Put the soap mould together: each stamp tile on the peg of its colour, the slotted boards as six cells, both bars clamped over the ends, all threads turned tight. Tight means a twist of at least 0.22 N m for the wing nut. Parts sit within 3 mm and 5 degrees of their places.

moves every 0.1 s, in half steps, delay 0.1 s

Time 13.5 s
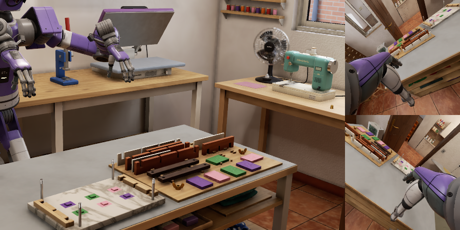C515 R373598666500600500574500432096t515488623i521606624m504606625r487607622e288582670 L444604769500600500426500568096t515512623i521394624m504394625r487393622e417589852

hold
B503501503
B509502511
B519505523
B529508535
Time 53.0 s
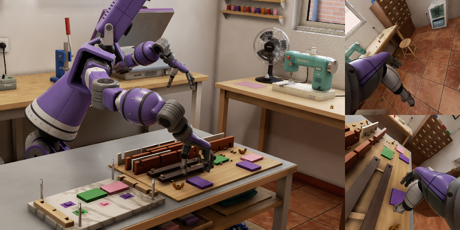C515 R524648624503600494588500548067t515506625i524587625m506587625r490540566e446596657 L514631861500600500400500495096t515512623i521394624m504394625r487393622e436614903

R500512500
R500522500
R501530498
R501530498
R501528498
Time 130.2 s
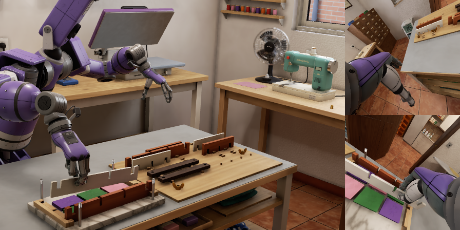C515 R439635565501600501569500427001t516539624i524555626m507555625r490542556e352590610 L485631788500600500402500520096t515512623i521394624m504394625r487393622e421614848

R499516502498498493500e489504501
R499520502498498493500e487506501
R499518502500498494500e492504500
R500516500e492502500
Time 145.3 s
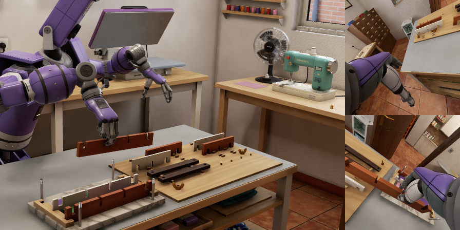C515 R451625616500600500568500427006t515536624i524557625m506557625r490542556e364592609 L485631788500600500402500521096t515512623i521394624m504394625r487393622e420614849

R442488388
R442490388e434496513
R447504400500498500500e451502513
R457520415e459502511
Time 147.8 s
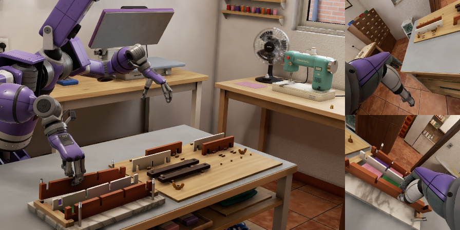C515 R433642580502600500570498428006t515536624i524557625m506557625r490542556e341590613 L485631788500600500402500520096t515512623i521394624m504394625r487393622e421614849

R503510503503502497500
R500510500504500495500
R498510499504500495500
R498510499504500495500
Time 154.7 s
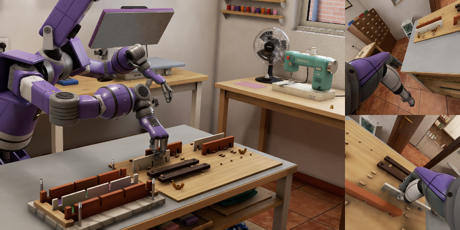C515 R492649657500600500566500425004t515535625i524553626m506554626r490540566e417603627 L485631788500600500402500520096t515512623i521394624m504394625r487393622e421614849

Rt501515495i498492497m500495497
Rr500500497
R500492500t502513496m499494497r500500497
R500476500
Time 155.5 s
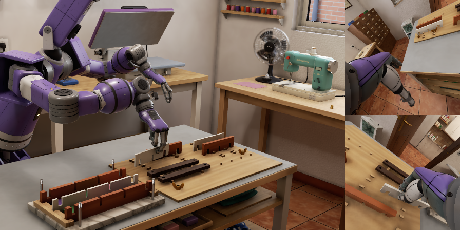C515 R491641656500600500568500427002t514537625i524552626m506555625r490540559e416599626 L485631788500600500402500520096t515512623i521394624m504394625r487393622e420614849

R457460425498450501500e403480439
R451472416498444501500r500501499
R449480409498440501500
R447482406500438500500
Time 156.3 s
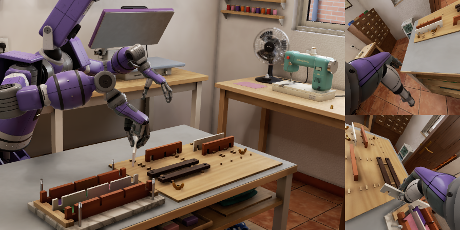C515 R473628624500600497600500494002t515537625i524552626m506555625r490543556e377593609 L485631788500600500402500520096t515512623i521394624m504394625r487393622e420614849

R449482409498438499500
R447482408498438499500
R450486411498438499500
R450492411496438499500
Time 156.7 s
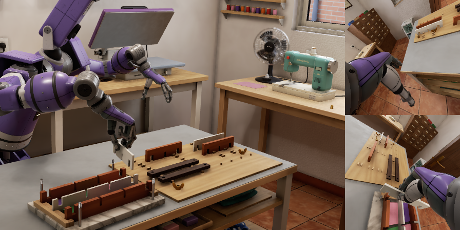C515 R463624605502600497593500536002t515537625i524552626m506555625r490543556e370593609 L485631788500600500402500520096t515512623i521394624m504394625r487393622e420614849

R459510430496448499500e533498501
R472532453498464501500e524498503
R486546475498480501500
R494544490
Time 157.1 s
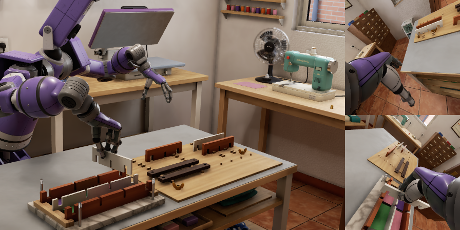C515 R454626590505600496575499567002t515537625i524552626m506555625r490543556e375592609 L485631788500600500402500520096t515512623i521394624m504394625r487393622e421614849

R499532498
hold
hold
hold
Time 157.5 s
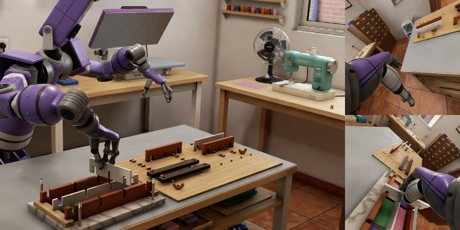C515 R454633588504600496572500569002t515537625i524552626m506555625r490543556e375594609 L485631788500600500402500520096t515512623i521394624m504394625r487393622e420614849

R500502500502508499500
R502506501505516497500
R502512501505516497500
R500518500505514497500
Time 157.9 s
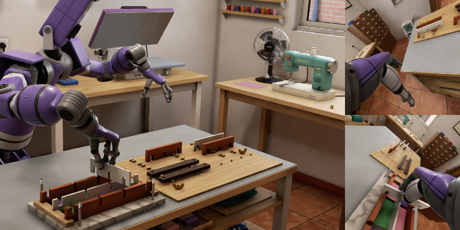C515 R454633589505600497576498565002t515537625i524552626m506555625r490543556e374594609 L485631788500600500402500520096t515512623i521394624m504394625r487393622e421614849

R500522500
R500524500
R500524500
R500520500
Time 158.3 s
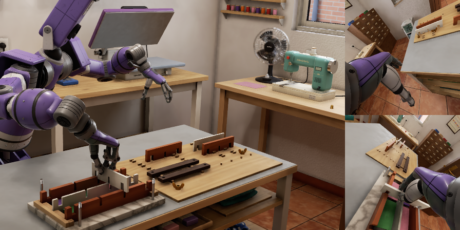C515 R454637589506600499580496560002t515537625i524552626m506555625r490543556e371595609 L485631788500600500402500520096t515512623i521394624m504394625r487393622e420614849

R500512500
hold
hold
hold
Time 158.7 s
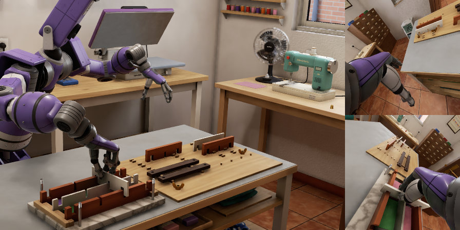C515 R454640589506600499580496560002t515537625i524552626m506555625r490543556e371595609 L485631788500600500402500520096t515512623i521394624m504394625r487393622e420614849

R500502500
R500506500
R500510500501500502500
R500512500
R500512500501500502500
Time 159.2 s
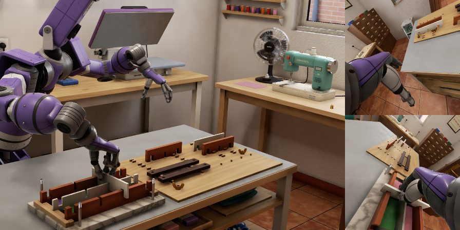C515 R454641589505600500580496560002t515537625i524552626m506555625r490543556e372596609 L485631788500600500402500520096t515512623i521394624m504394625r487393622e420614849

R500512500501500502500
R500512500503500503500
R501512498
R501512498502500501500
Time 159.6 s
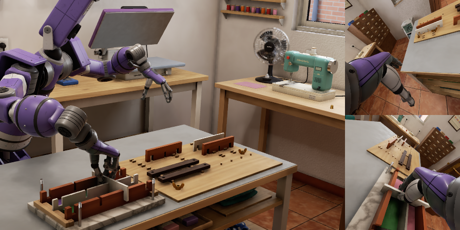C515 R454644589504600501580496560002t515537625i524552626m506555625r490543556e373596609 L485631788500600500402500520096t515512623i521394624m504394625r487393622e420614849

R500512500502500501500
R500512500
R500510500
hold
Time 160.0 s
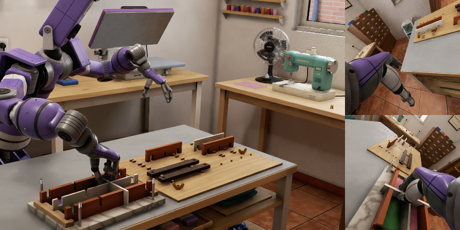C515 R454647588503600502580496560001t515537625i524552626m506555625r490543556e374597609 L485631788500600500402500520096t515512623i521394624m504394625r487393622e420614849

hold
Rt502509497i499496498m500496498
Rt501502500i500499500m500499500
Rt500499500i500501500m500501500
Rt500499500i500501500m500502500
Rt500498500i500503500m500502500
Rt500498500m500503500
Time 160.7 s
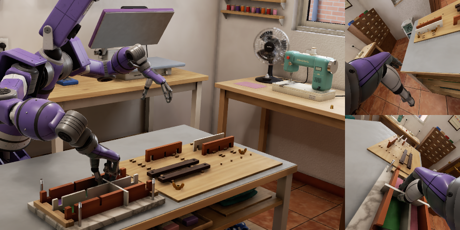C515 R454647589503600502580496560005t514536625i524554626m506556626r490543556e374597609 L485631788500600500402500520096t515512623i521394624m504394625r487393622e420614849

Rt501494500i500510501m500506500r500499502
Rt501491499i499513500m500509499r500499505
Rt501494500m500507500r500499505
Rt500497500i499504499r500499506
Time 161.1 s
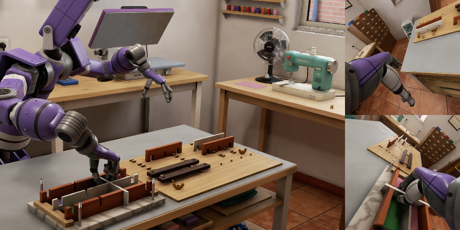C515 R454647589503600502580496560018t515530625i524563627m506563625r490542558e374597609 L485631788500600500402500520096t515512623i521394624m504394625r487393622e420614849

Ri500500499r500499505
Rr500499504
R500494500
R500476500r500500501
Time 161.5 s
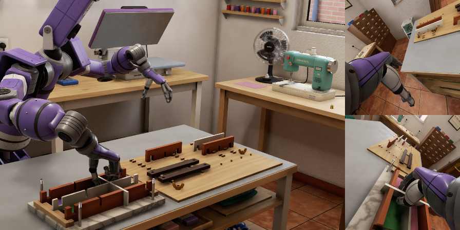C515 R454647589503600502580496560024t515527625i524566625m506566625r490540565e374597609 L485631788500600500402500520096t515512623i521394624m504394625r487393622e420614849

R502454501r500500501
R503430503
R507420512499506502500
R519426536499516502500
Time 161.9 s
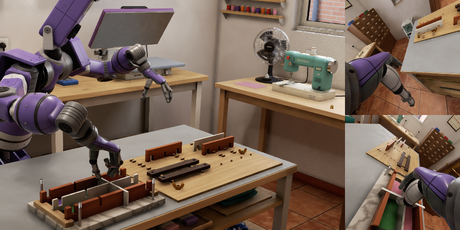C515 R454638589503600502580496560024t515527625i524567625m506566625r490540566e374596609 L485631788500600500402500520096t515512623i521394624m504394625r487393622e420614849

R534444564500528500500
R549476593500542500500
R558504612499550502500
R560520619499552502500e502498499
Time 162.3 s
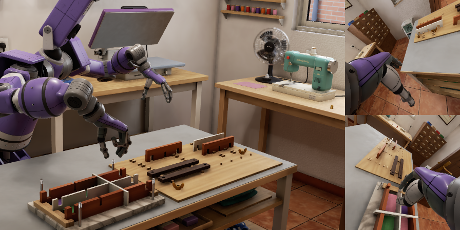C515 R461627600503600501590497544024t515527625i524567625m506566625r490540566e371593609 L485631788500600500402500520096t515512623i521394624m504394625r487393622e421614849

R561522621502554501500e525498501
R560520619502554499500
R561522621500554500500
R563524622500554500500
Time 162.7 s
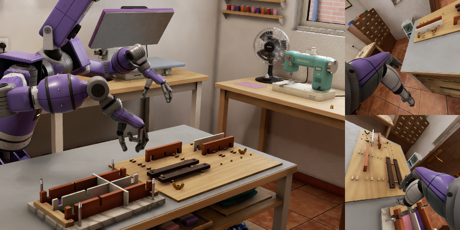C515 R473631625501600500600499508024t515527625i524567625m506566625r490540566e375593609 L485631788500600500402500520096t515512623i521394624m504394625r487393622e421614849

R564522620500554500500
R562522619502554501500
R562522617500554500500e636506563
R561522615500554500500e637506582
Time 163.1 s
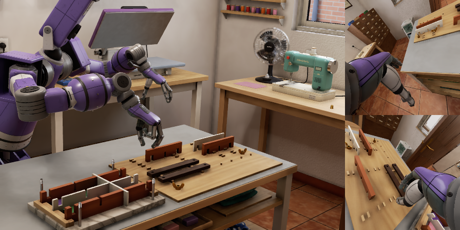C515 R485635650500600500596500470024t515527625i524567625m506566625r490540566e399596615 L485631788500600500402500520096t515512623i521394624m504394625r487393622e421614849

R559518614500552500500e629506597
R554520609500548500500e614510605
R549516593500542500500e593506603
R533512566500530500500
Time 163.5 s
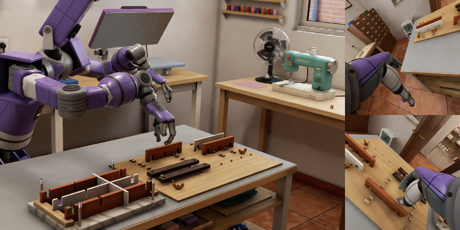C515 R497640673500600500579500438024t515527625i524567625m506566625r490540566e425598634 L485631788500600500402500520096t515512623i521394624m504394625r487393622e421614849

R520508539500518500500
R510504517500508500500
hold
R500500500
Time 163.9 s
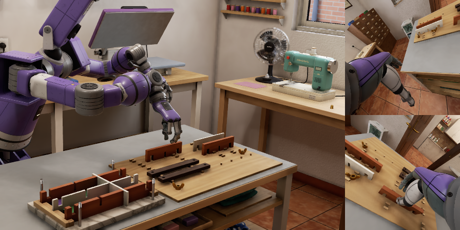C515 R502642683499600500568500426024t515527625i524567625m506566625r490540566e434599646 L485631788500600500402500520096t515512623i521394624m504394625r487393622e421614849

hold
hold
R500512500
R498522499
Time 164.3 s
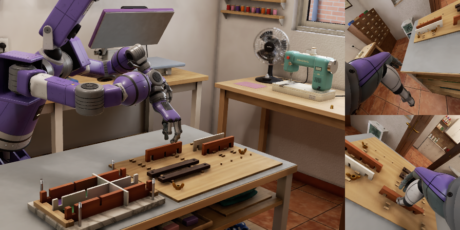C515 R502642683499600500568500427024t515527625i524567625m506566625r490540566e434599646 L485631788500600500402500520096t515512623i521394624m504394625r487393622e420614849

R499530498501502498500
R501532498
R500528500500500500500
R499522502
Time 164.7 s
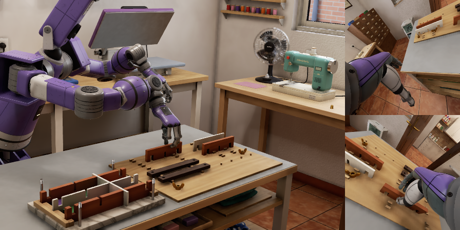C515 R502647683500600500567500426024t515527625i524567625m506566625r490540566e433602646 L485631788500600500402500520096t515512623i521394624m504394625r487393622e420614849

R500510500
hold
hold
R500500500
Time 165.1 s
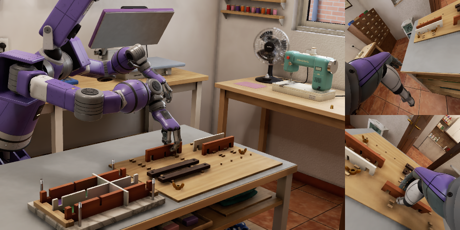C515 R502650683500600500568500426024t515527625i524567625m506566625r490540566e433603646 L485631788500600500402500520096t515512623i521394624m504394625r487393622e420614849

Rt500504500i500497500m500497500
Rt500506500i500495500m500495500
Rt500506500i500495500m500495500
Rt500506500i500495500m500495500
Rt500506500i500495500m500495500
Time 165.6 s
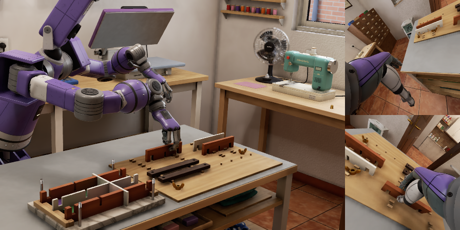C515 R502650683500600500568500426014t515533625i524562625m506561626r490540566e433603646 L485631788500600500402500520096t515512623i521394624m504394625r487393622e420614849

Rt500506500i500495500m500495500
Rt500501500m500499500
Rt500507497i499498499m500498498r500500499
Rt501511496i499497498m500496497r500500497
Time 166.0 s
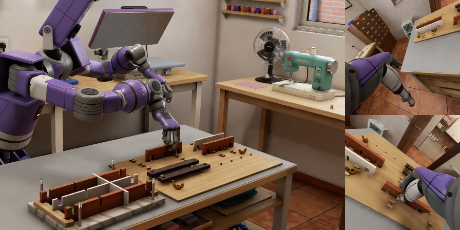C515 R502650683500600500568500426010t515534626i524558626m506559626r490540566e433603646 L485631788500600500402500520096t515512623i521394624m504394625r487393622e420614849

Rt501515495i499495498m500494497
R500498500t501513496r500500497
R500484500i499494498r500500497
R499466498t501512496
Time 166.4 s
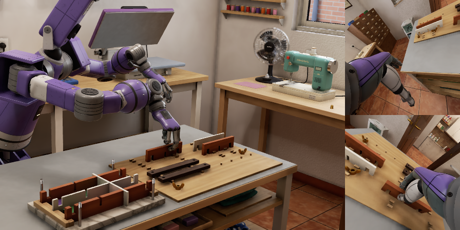C515 R502650683500600500568500426008t515536625i524559626m507559625r490540563e433603646 L485631788500600500402500520096t515512623i521394624m504394625r487393622e420614849

R494448486500492500500r500500497e489470478
R486440467500482500500e475462458
R472448436498464501500r500501497
R461464410498448501500
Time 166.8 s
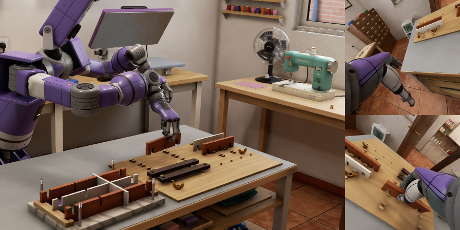C515 R500639679500600500574500433008t515536625i524559625m507559625r490540559e431598642 L485631788500600500402500520096t515512623i521394624m504394625r487393622e420614849

R455476396498440501500
R454480391499438502500r500501498
R453480393499438502500e381490423
R454480391498438501500e382488438
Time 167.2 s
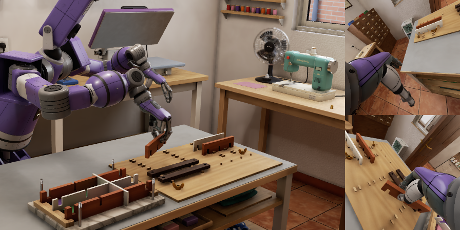C515 R491634657499600498595500470008t515536625i524559625m507559625r490542557e411596622 L485631788500600500402500520096t515512623i521394624m504394625r487393622e420614849

R453480393498438501500e398490457
R454480389498438501500
R454482391498438501500
R454482391498438499500
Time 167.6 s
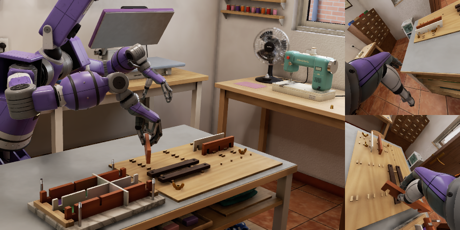C515 R482630634500600496599500513008t515536625i524559625m507559625r490542556e389594612 L485631788500600500402500520096t515512623i521394624m504394625r487393622e420613849

R454480389498436499500
R454482391496436499500
R460486406496442499500
R466494422498454499500
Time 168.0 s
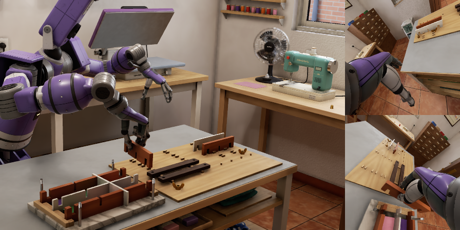C515 R472626612504600495584500555008t515536625i524559625m507559625r490542556e382594610 L485631788500600500402500520096t515512623i521394624m504394625r487393622e420613849

R480508453498470499500
R491518481498486501500
R497516497
hold
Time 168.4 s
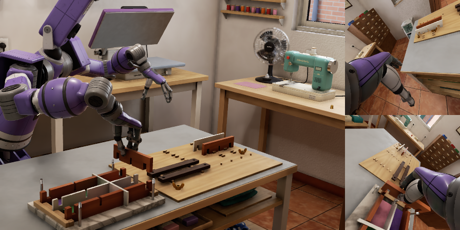C515 R469628603505600495572500569008t515536625i524559625m507559625r490542556e384594610 L485631788500600500402500520096t515512623i521394624m504394625r487393622e420613849

hold
hold
R500510500501502496500
R500524500504502495500
R500534500504502495500
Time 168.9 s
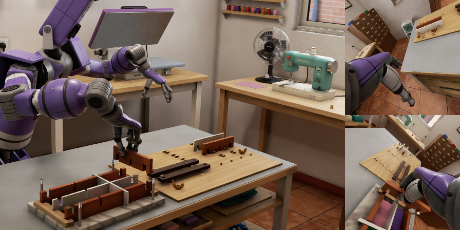C515 R469629603505600495573500569008t515536625i524559625m507559625r490542556e383595610 L485631788500600500402500520096t515512623i521394624m504394625r487393622e420613849

R500536500
R500534500e494504498
R500530500e496500499
R500524500
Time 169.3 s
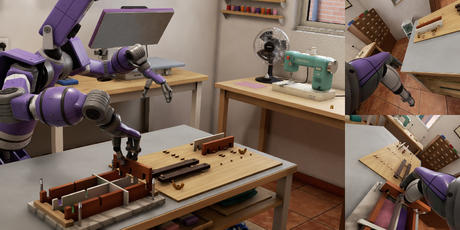C515 R469636603507600497573497568008t515536625i524559625m507559625r490542556e381597610 L485631788500600500402500520096t515512623i521394624m504394625r487393622e420614849

R500520500
R500512500t502512496r500501500
hold
hold
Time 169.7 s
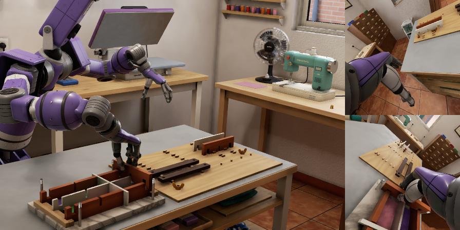C515 R469640603508600497573497568008t515536625i524559625m507559625r490542556e381597610 L485631788500600500402500520096t515512623i521394624m504394625r487393622e420614849

hold
R500502500
R500506500
R500510500
R501512498
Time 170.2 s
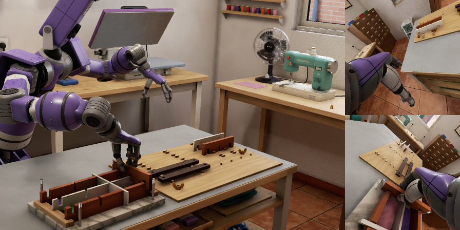C515 R469641603508600497573497568008t515536625i524559625m507559625r490543556e381597610 L485631788500600500402500520096t515512623i521394624m504394625r487393622e420614849

R501512498
R500514500501500502500
R500512500503500503500
R501512498
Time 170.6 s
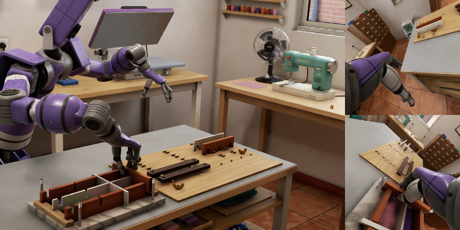C515 R469643603507600497573497568008t515536625i524559625m507559625r490543556e381598610 L485631788500600500402500520096t515512623i521394624m504394625r487393622e420614849

R501512498501500502500
R500512500
R500512500502500501500
R500508500
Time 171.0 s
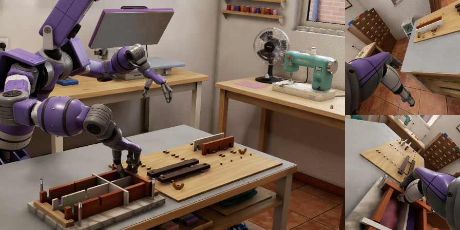C515 R469646603505600498573497568008t515536624i524559625m507559625r490543556e383599610 L485631788500600500402500520096t515512623i521394624m504394625r487393622e420614849

R500504500
R500502500
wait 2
Rt502507498i499497499m499496498
Rt500501500i500499500m500499500
Rt500499500i500501500m500501500
Rt500499500i500502500m500502500
Rt500498500i500502500m500502500
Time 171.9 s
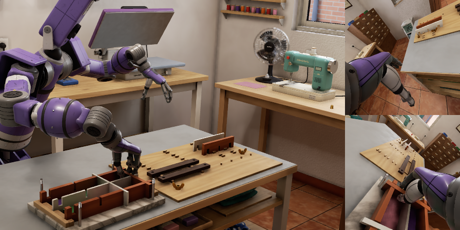C515 R469647603505600499573497568010t515535625i524560625m507560626r490543556e383599610 L485631788500600500402500520096t515512623i521394624m504394625r487393622e420614849

Rt500498500i500503500m500503500
Rt500493500i500506500m500506500r500499503
Ri500505500m500505500r500499505
Rr500499505
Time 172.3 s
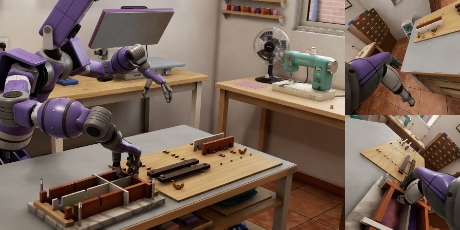C515 R469647603505600499573497568020t515530625i524564625m506565626r490542558e383599610 L485631788500600500402500520096t515512623i521394624m504394625r487393622e420614849

Rr500499505
Rr500499505
Rr500499504
R500496500
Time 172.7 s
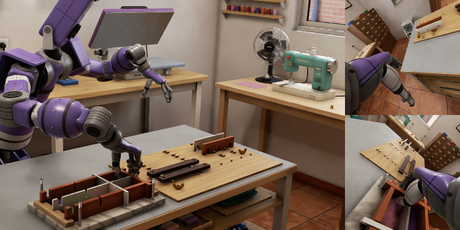C515 R469647603505600499573497568024t515527625i524566625m507567626r490541564e383599610 L485631788500600500402500520096t515512623i521394624m504394625r487393622e420614849

R500484500
R500470500
R500458500
R500454500
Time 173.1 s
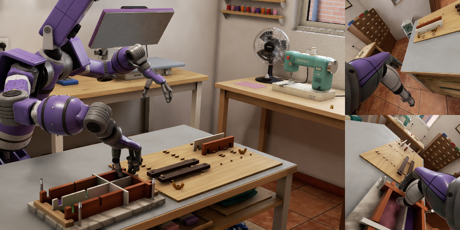C515 R469643603505600499573497568024t515527625i524566625m507567626r490541566e383599610 L485631788500600500402500520096t515512623i521394624m504394625r487393622e420614849

R500460500
R502474501
R500488500
hold
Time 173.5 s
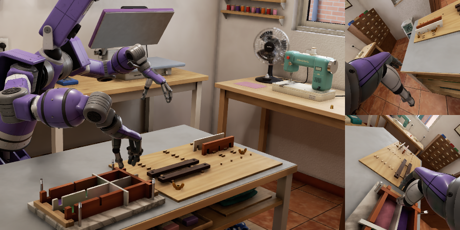C515 R469636603505600499573497568024t515527625i524566625m507567626r490541566e383597610 L485631788500600500402500520096t515512623i521394624m504394625r487393622e420614849

hold
hold
B501502502
B506507507
B513515516
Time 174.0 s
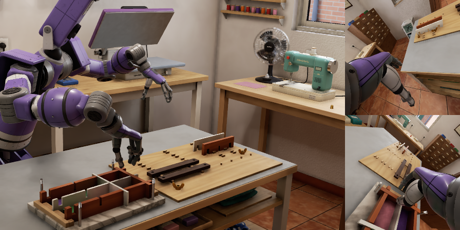C515 R470636603506600499573496568024t515527625i524566625m507567626r490541566e384597610 L485631789500600500402500520096t515512623i521394624m504394625r487393622e420614849

B520524524
B524530531
B525531532
B524530531
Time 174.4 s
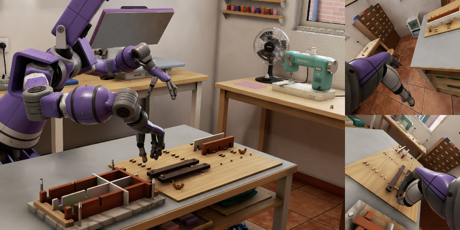C515 R489636620505600500568497573024t515527625i524566625m507567626r490541566e400597619 L491631806500600500401500513096t515512623i521394624m504394625r487393622e422614859

B520524524
B514516517
B506507508
hold
